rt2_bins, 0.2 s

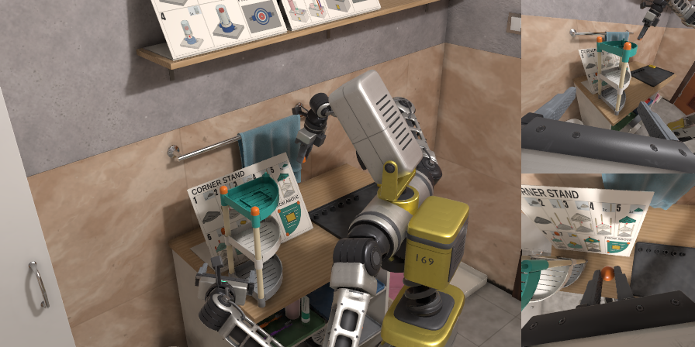R 451 -241 346, 35 -1 -94, -4 -100 0, 22. L 356 320 293, 48 -84 -24, -88 -45 -17, 110. Base. Camera -363 1192 1171, 50 -73 -47, -84 -54 -6

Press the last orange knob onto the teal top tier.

0 133 163 138 128 128 140 254 128 128 128 128 128 128 0 128 128 128
